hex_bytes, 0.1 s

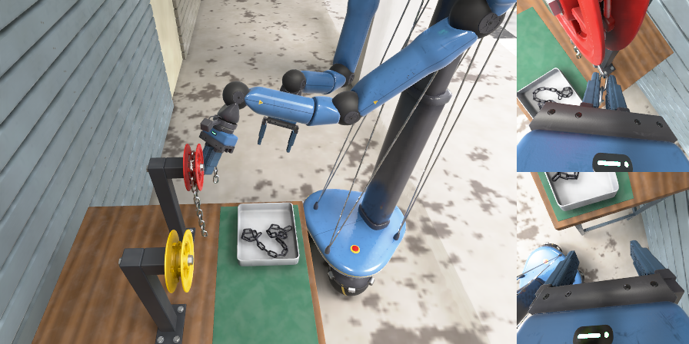R 55 750 862, -27 89 -36, -96 -24 12, 94. L -152 661 657, -42 79 -45, -74 0 68, 16. Camera 930, 0 72 70, 100 0 0

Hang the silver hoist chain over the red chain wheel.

8008008008008008000008157DA81D7F57FA814FFD
